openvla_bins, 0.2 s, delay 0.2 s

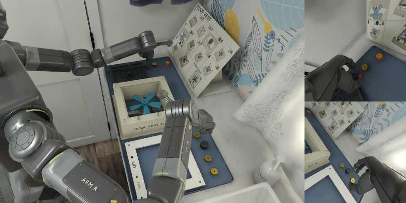R 146 105 822, -3 67 74, 79 -44 43, 38, tips 15 20 124, 24 73 125, 6 73 125, -10 40 66, -22 39 60. L -17 -207 1243, -2 68 74, 7 73 -67, 27, tips 15 -26 124, 23 -68 125, 7 -68 125, -10 -40 66, -21 -39 60. Base. Camera 822, 2 -68 -74

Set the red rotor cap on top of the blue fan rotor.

129 128 128 129 130 129 101 128 128 128 128 128 128 128 128 128 128 128 128 128 128 128 128 128 128 128 128 128 75 128 128 128 128 128 128 128 128 128 128 128 128 128 128 128 128 128 128
